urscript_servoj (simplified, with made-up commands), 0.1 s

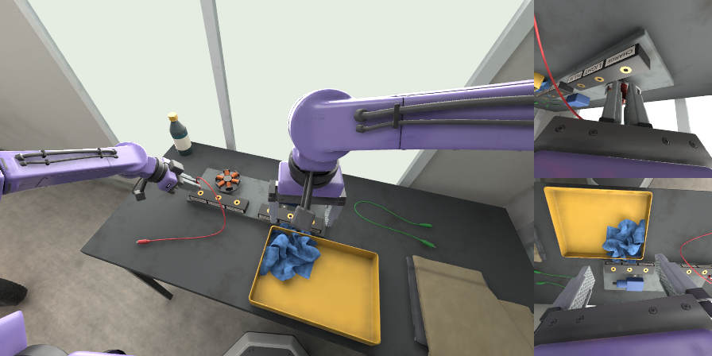R joints 151 23 58 118 -16 -82 92, 356 -45 1003, 0 0 -100, 0 100 0, 94. L joints 126 53 25 97 -20 -35 -55, 565 273 809, 31 -50 -81, 85 52 0, 11. Torso joints 659. Base. Camera 128 5 1372, 65 4 -76, 7 -100 0
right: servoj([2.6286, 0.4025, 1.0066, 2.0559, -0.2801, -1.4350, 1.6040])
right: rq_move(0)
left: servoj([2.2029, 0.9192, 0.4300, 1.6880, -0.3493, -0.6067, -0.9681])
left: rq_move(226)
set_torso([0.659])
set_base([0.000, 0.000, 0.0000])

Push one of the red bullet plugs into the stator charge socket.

left: servoj([2.1943, 0.9190, 0.4328, 1.6846, -0.3497, -0.6042, -0.9731])
left: rq_move(255)
set_base([0.000, 0.000, -0.0002])
